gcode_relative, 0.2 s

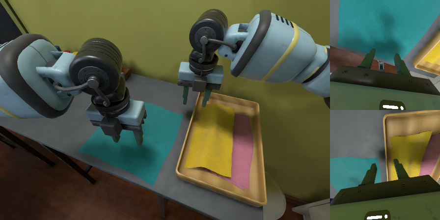R 547 -114 76, 0 -1 -100, -23 -97 1, 48. L 425 83 70, -4 -4 -100, -23 -97 5, 54. Base. Head -3 49. Camera 221 -4 411, 66 -3 -75, -5 -100 0

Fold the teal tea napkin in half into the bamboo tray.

T1 G91 G1 X4.7 Y23.5 Z-2.4 A0.4 B0.1 C-3.6 S49.8
T2 G91 G1 X-4.1 Y12.3 Z-2.3 A0.9 B-0.9 C-4.7 S52.5
